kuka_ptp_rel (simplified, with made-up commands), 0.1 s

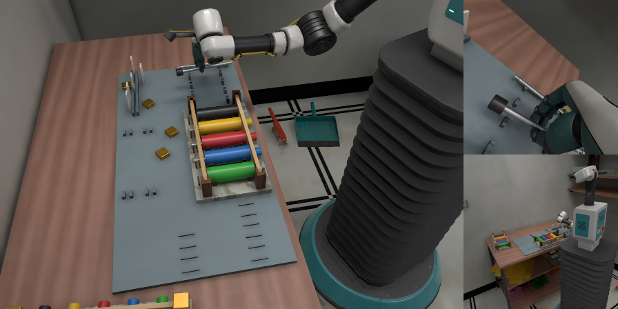R joints 27 26 71 -14 -103 92, 439 -541 908, 0 0 -100, -31 -95 0, 5, tips 15 36 124, 24 55 126, 7 56 125, -10 42 56, -22 42 51. Torso joints 408. Base. Camera 873 416 1621, -34 -59 -73, -86 50 -1

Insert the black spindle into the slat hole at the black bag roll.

PTP_REL {A1 -1.10, A2 0.23, A3 2.82, A4 0.31, A5 0.41, A6 -2.95}
GRIP(0.0)
